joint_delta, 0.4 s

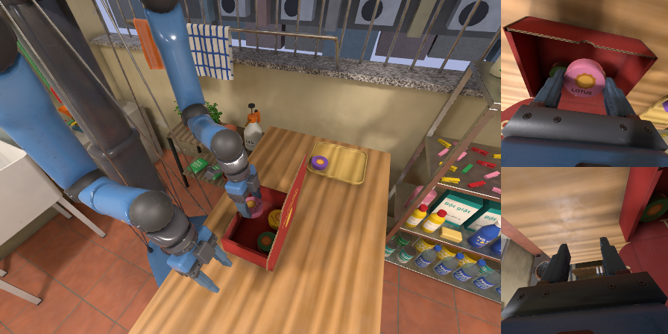R joints 6 -11 125 3 -85 -6, 463 -247 1035, 50 0 -87, 0 100 0, 50. L joints -38 8 105 -9 -102 35, 446 -26 1014, 25 1 -97, 0 100 1, 65. Torso joints 830. Base. Camera 631 -379 1574, -32 63 -71, 91 41 -5

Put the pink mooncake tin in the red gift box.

R499500500500500501500 L459543364512577555493
